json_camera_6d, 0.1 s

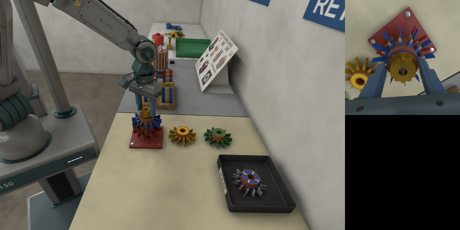R -98 -20 694, -4 80 60, -85 -34 40, 50. Base. Camera 551, 4 -80 -60
{"arm": {"position": [-0.098, -0.020, 0.694], "rotation": [-0.524, 0.496, -0.692, -0.851, -0.345, 0.396], "gripper": 0.050}, "base": [0.000, 0.000, 0.000]}

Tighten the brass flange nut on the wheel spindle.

{"arm": {"position": [-0.099, -0.019, 0.695], "rotation": [-0.098, 0.596, -0.797, -0.994, -0.099, 0.047], "gripper": 0.050}, "base": [0.000, 0.000, 0.000]}
